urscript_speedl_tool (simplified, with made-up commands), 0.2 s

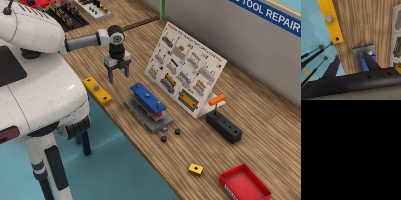R -149 990 1281, 0 100 1, 82 0 57, 70. Base. Camera 1140, 0 66 75, 100 1 0

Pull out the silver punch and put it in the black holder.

speedl(in_tool([-0.209, 0.095, -0.045, 0.00, 0.00, 0.00]), a=5)
rq_move(93)
set_base([0.000, 0.000, 0.00])
